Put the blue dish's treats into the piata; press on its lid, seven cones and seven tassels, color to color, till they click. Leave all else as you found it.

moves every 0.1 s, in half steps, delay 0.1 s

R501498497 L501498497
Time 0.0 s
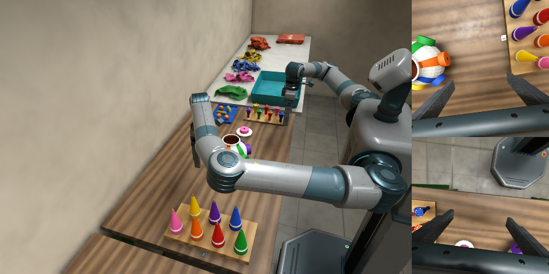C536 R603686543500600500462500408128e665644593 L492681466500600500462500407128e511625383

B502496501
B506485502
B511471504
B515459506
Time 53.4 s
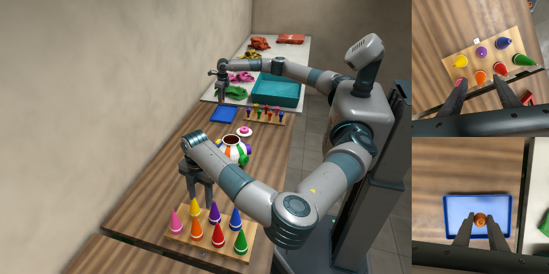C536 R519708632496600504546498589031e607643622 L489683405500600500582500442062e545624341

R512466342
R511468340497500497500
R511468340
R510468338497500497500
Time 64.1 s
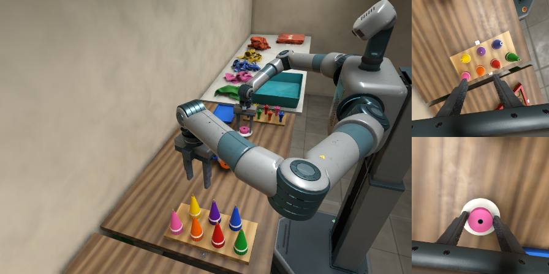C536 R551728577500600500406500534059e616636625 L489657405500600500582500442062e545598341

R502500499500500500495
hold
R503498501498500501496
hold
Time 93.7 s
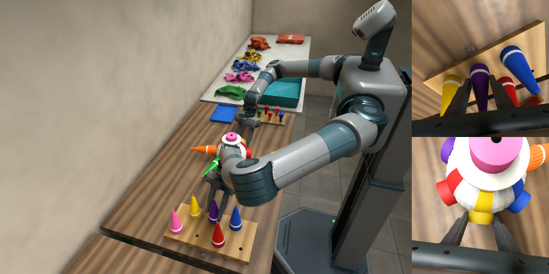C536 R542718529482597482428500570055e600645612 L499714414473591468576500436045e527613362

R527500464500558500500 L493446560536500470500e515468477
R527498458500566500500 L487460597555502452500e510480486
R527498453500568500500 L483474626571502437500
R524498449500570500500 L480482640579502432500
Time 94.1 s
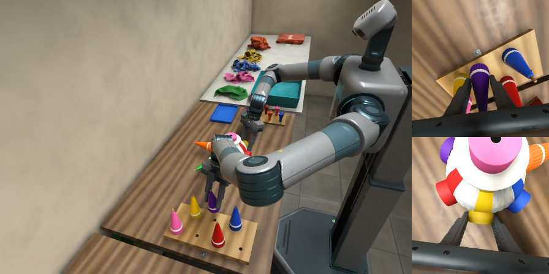C536 R546718523477597489457500590056e596652606 L498705425491599487576498435045e530608358

R518498446500570500500 L478486647585500430500
R514496446497568499500 L477486651586500432500
R508494448497564499500e452542424 L482492652586500432500
R506494453498558501500e456536427 L487502650582500433500
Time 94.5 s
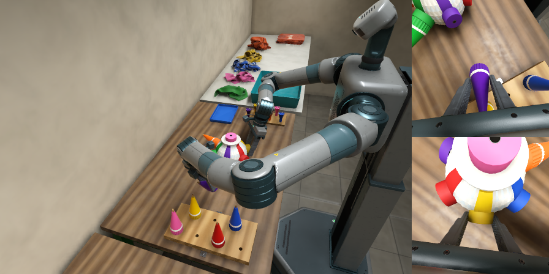C536 R548718515474597498491499600056e590659597 L495703445526593526575497434045e527616362

R503496463500546500500e461522442 L498520644575500438500
R503496473498534501500e470506460 L508538636565500446500
R505496485498520501500e482498479 L522556616549500460500
Re491494493 L532564593533498473500
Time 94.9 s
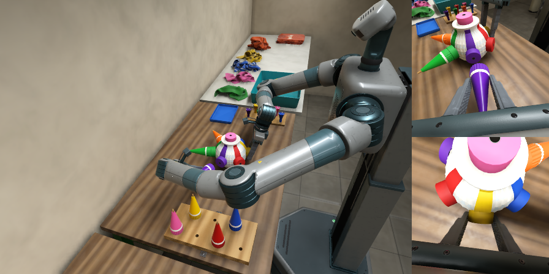C536 R548718507475597506521500598056e583663585 L493707471557555561574499433045e521642386

R506496500 L534552564
L527530539509498495500
L518512519
hold
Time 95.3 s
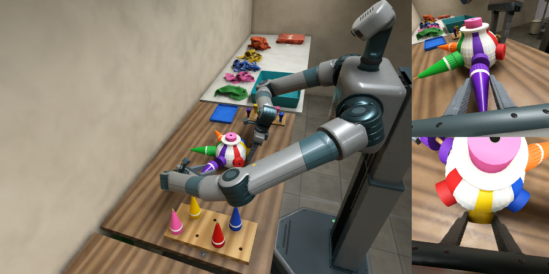C536 R548718507475597506523500597056e582663585 L497715481561542567574500433045e522651392

hold
hold
hold
L506498500
L510498498498498501500
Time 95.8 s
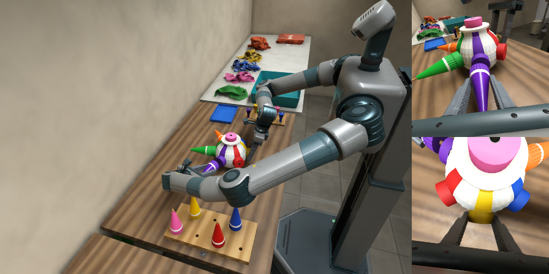C536 R548718507475597506523500597056e582663585 L498715482561542568574500433045e522651392

L514498497497496499497
L516498496497494499500
L515498499500496500500
L513498506
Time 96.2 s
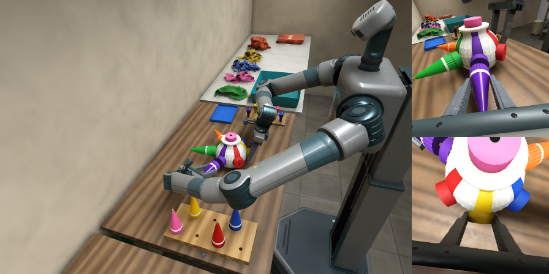C536 R548718507475597506523500597056e582663585 L499715482560543568576499434045e522651390

L516498513
L518496519
L516496515
hold
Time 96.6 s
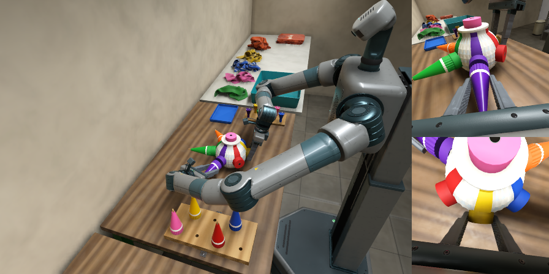C536 R548718507475597506523500597056e582663585 L502715483559542569576500435045e523651388

hold
hold
L510498509
L517498517
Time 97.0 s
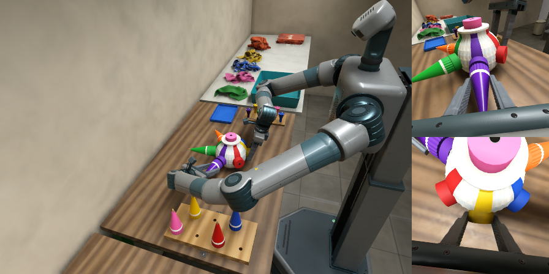C536 R548718507475597506523500597056e582663585 L502715484559542569576500435045e523651388

L524498525
L525498527
L531496531
L534496534e497500514
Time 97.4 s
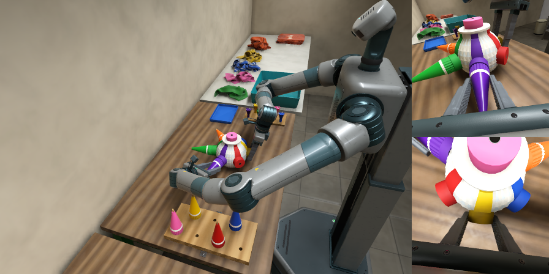C536 R549718508476597507525499597056e583663585 L504716487558543569577500436045e523651388

L533498531
L529498521501504497505
L517498504
L507498489
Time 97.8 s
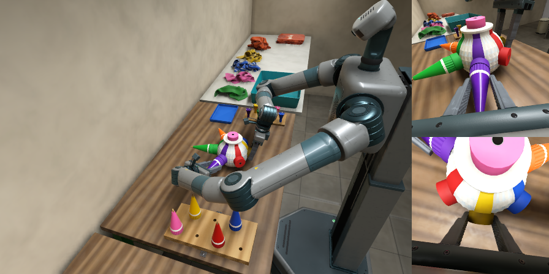C536 R550718508477597507525499597055e583663585 L505715489557544570578500437046e523650388

L504498488
hold
hold
hold
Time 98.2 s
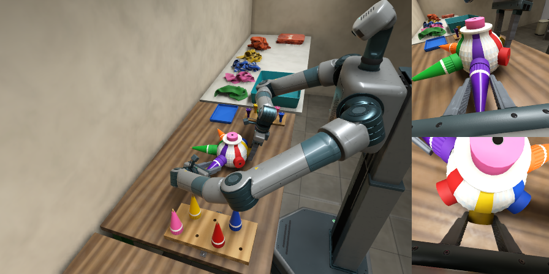C536 R550718507476597507524499597055e582663585 L504715487558543570577500436046e523651388

hold
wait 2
R495496498499500503516 L507498497500504500516
hold
R497498499
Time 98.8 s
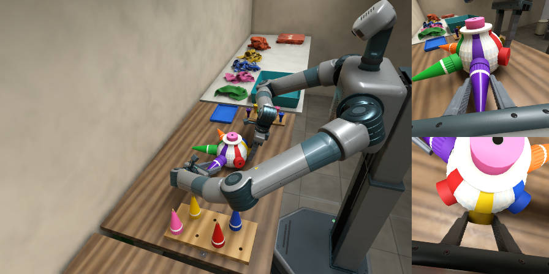C536 R549718507476597507524499597064e582663585 L504715487558543569577500436054e523651388

hold
R503492501e498492507 L500488500
R506476500e486468509 L496470495498500501500
R509454501498498501500e476444511 L490444485495500504500
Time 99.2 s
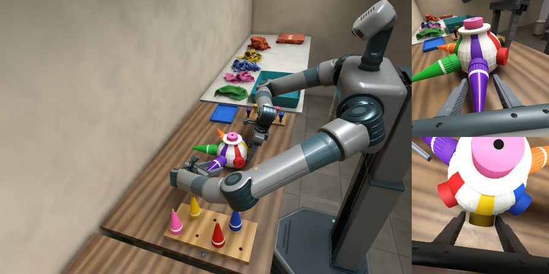C536 R549718507476597507524499597071e582662585 L505715487559543569576500435062e523651388

R513432501500496500500e467416514 L484420470492500507500
R517422517500480500500e480400539 L484410446482498515500
R520424544500452500500e518404577 L487416419471496526500
R517440568500426500500e560426610 L494440393459496534500
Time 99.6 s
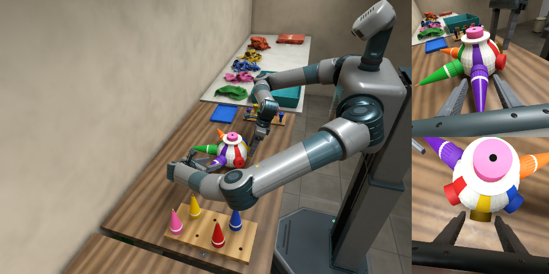C536 R550707508475597505517500598071e578647590 L502703481556550566577499436062e522637378

R508462585500408500500 L503470377451494540500
R497478589500402500500 L509494369446494544500
R480490584500402500500 L510506366445492542500
R467494576498404501500 L510510366447492541500e536426431
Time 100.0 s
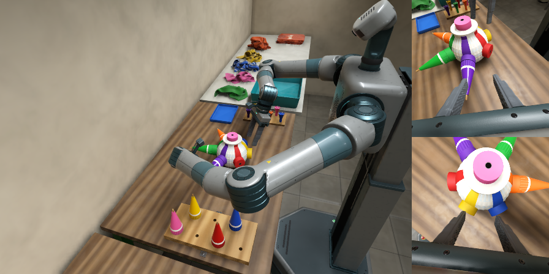C536 R551701521476597492468500595071e593637610 L502698461539578550579500439062e528620361

R456498570498406501500 L509512369446492539500
R445498563498406501500 L509510369446494539500
R435498556499404503500 L510508366444494540500
R428498548499404503500 L511508364444494538500e528464466
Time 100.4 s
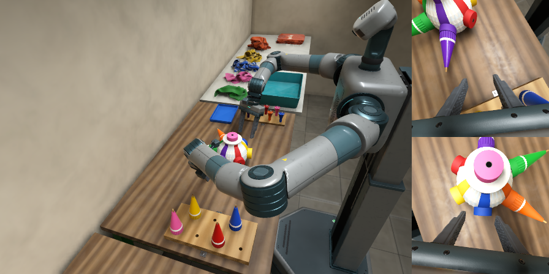C536 R543701533484597480423501564071e601632617 L503701439517595524582500442062e535611351

R422498536501402502500 L510506360442492539500
R415498525501400502500 L510504355440492539500
R410500510501394502500 L508508354439492538500
R405498497499390503500 L506516355441492537500
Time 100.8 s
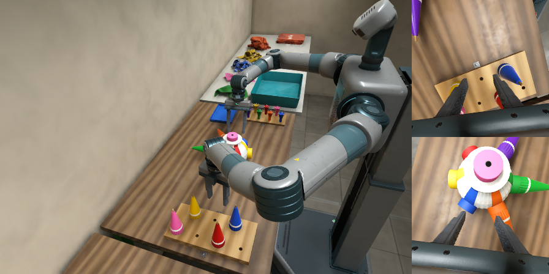C536 R530701539497597474401501514071e593630611 L505702415495600492584500446062e540607345

R401498481499384503500 L502528369448492532500
R402500462501380502500 L498546396463494522500e504538494
R408502442501376502500 L492560426477498513496
R420506423501372502500 L488562451
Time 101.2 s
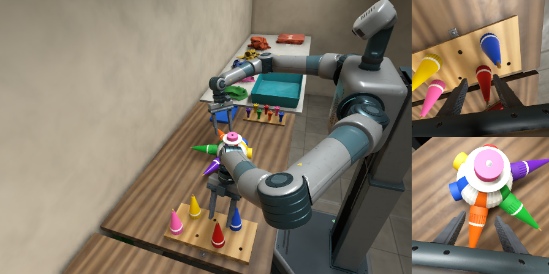C536 R513701535514596477413500450071e574630591 L505708395480592467586501450060e541612343

R436508413501374502500 L489554470
R455508419501392502500 L494538483498500501500
R472506436501416504500 L498524490
R486504463501450504500
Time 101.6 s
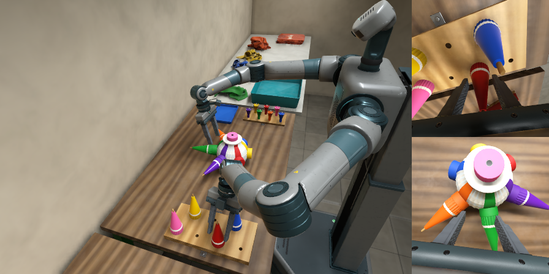C536 R502703522525596490463500407071e560629566 L503717390479591463586500450058e541616343

hold
R501500497501492502500
hold
hold
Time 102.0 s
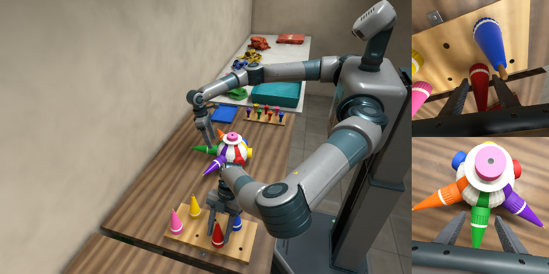C536 R501703519525597494478500402071e559629562 L502718390479591463586500450058e541616343

hold
hold
hold
hold
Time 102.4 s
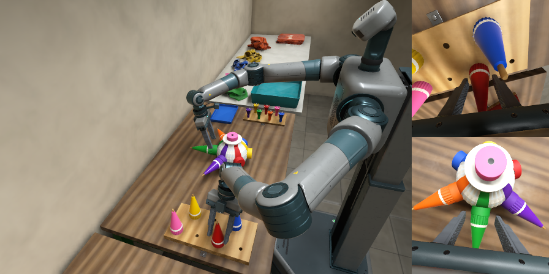C536 R501703518525597494478500402071e559629562 L503718389479591463586500450058e541616343

hold
L503498501500500500495
hold
L503498501500500500495
L503496501500500500495
L503496501500500500495
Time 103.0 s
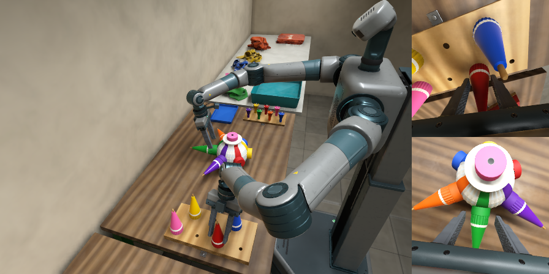C536 R501703518525597494478500402071e559629562 L502718389479591463586500450051e541616343

L503496501500500500495
R504502500 L503490501
R506512500 L503468501
R509528501 L503446501
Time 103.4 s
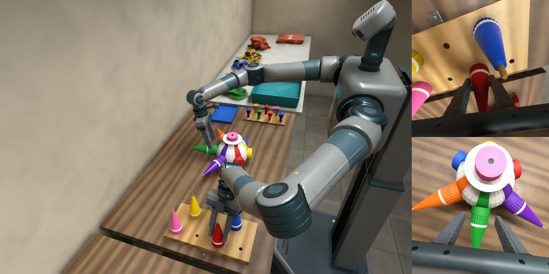C536 R501704518525597494478500402071e559629562 L502717389479591464586500450045e542615343

R513544500 L503434501500500500497
R515556499 L501426504
R515558499 L502412510504500499500
R513552500 L498400522509500495500e513464489
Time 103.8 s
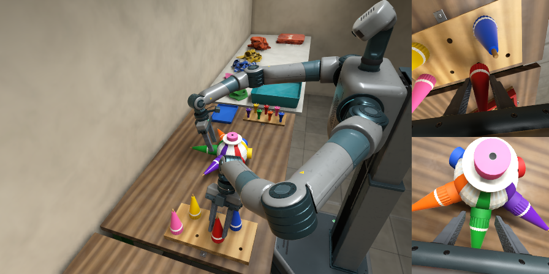C536 R502711518525597494478500402071e560634562 L503707390479591464586500449045e545612340

R511538500 L495398544519502489500e509458495
R509524501 L492410571529504481500
L488432599541508474500
R503504501500500500494 L484456617552508468500
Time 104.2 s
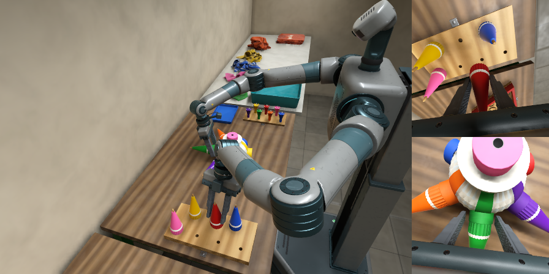C536 R504718518525597494478500402071e561637562 L501691397485596475586500448045e545606339

L482476628557508464500
L481490633561508462500
R503498501500500500494 L482500635560510461500e454514549
L482506635560510461500
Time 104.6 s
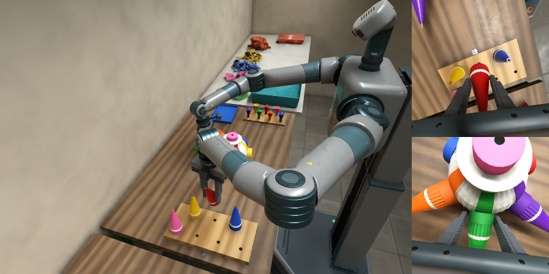C536 R504718518526597494478500402059e561637561 L498688418506600507583499444045e540606345

R503498501500500500494 L484510634558508461500
R503498503500502500500 L483516632557508459500
R507498506500508500494 L484522630556508460500
R509498514500518500500 L485528625554508461500
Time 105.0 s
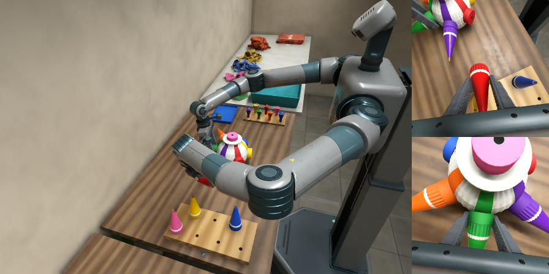C536 R504718518526596494478500402055e561637562 L495690440530588537579499439045e531614356

R514498525500532500500 L489534619550506462500
R517498534500546500500 L493540614546506464500
R522498541500558500500 L499546605541506468500e461598608
R525496544500564500500 L504550597536504472500e468596608
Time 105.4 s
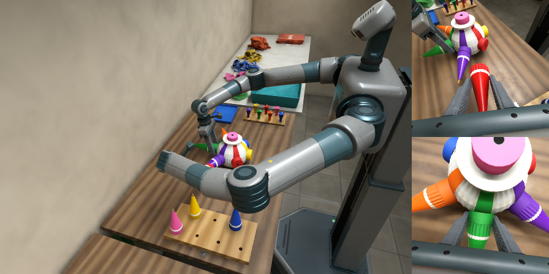C536 R505718522524597489460500409055e564638571 L492696459549566557576499435045e523629372

R529496545500566500500 L509554586531504475500e479590604
R535496542500568500500 L516560577525502480500
R541496540500568500500 L521564567518502485500
R543496535500566500500 L526564559511502489500
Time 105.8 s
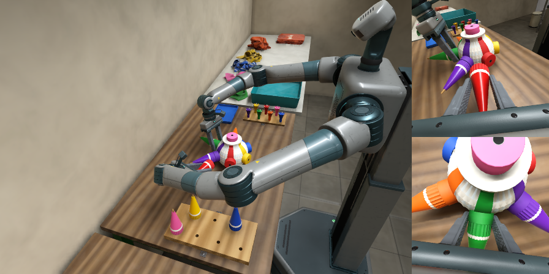C536 R509718528519597482431500427055e570639582 L493704472558549565575500433045e521639384

R543496531499562498500e549498569 L526558548507500495500
R539496524497556499500e546498560 L527544537504500499500
R532496518497542499500e536500544 L521526526502500499500
R523496511500528500500 L517512517
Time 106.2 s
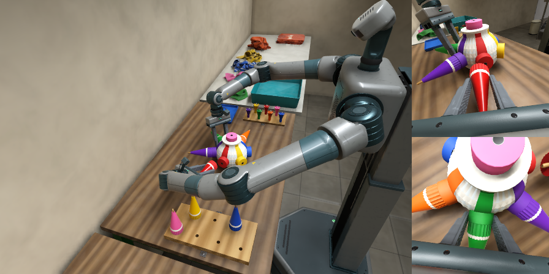C536 R516718534510597476408500460055e580639597 L497715481561543567574500433045e521650393

R513496506500516500500
hold
hold
hold
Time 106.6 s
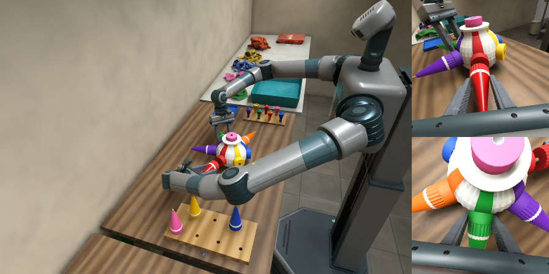C536 R518718535508597475405500469055e582639599 L498716482561542567574500433045e521650393

hold
L506496500500498500500
L511496500
L515496505
L517498511501498502500
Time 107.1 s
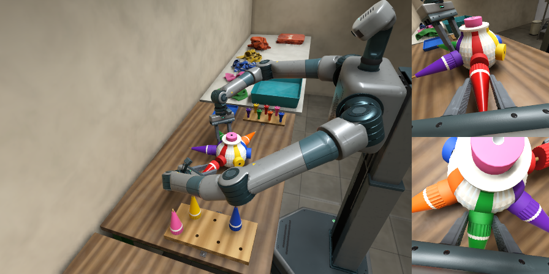C536 R518718535508597475405500469055e582639599 L499716482561542567574500433046e521650392

L519498516
L520498518
hold
L509496507
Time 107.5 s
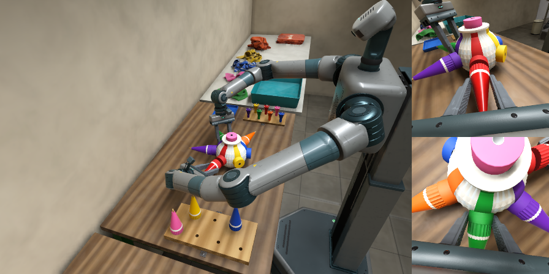C536 R518718535508597475405500469055e582639599 L501716485560543568575500434046e522650391

hold
hold
hold
L510498509
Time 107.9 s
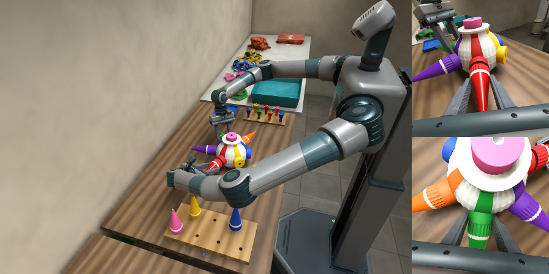C536 R518718535508597475405500469055e582639599 L502715485560543568575500434046e522650390

L517498517
L524498525
L527498526
L531498531
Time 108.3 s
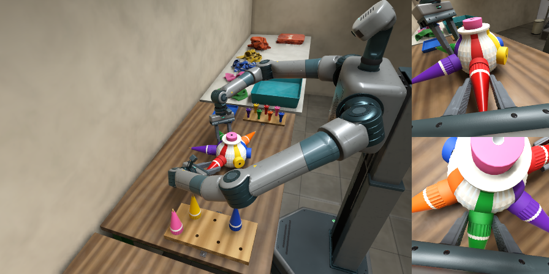C536 R518718535508597476405500468055e582639599 L504715487559543568575500434046e522650390

L535498536
L532498533
L523498528501500497505
L509498514
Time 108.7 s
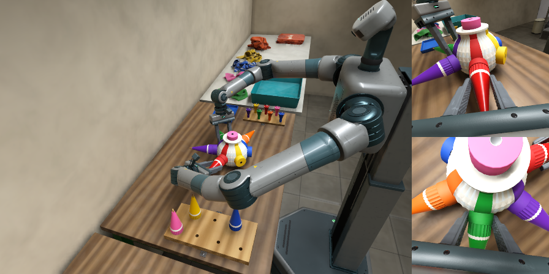C536 R519718537509597477406501467055e582638599 L506716489560544568575500434046e522650389

L496496501
L496496500
L496496500
hold
